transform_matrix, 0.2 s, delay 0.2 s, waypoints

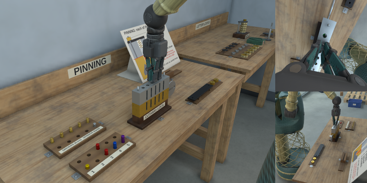R 551 -453 176, -1 0 -100, -94 33 1, 11. Camera 303 390 564, 32 -83 -46, -94 -35 -1
matrix: -0.328 -0.945 -0.008 0.551 -0.945 0.328 -0.004 -0.453 0.007 0.006 -1.000 0.176; gripper: 0.011

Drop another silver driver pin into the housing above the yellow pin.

matrix: -0.328 -0.945 -0.005 0.551 -0.945 0.328 0.004 -0.452 -0.002 0.006 -1.000 0.173; gripper: 0.008
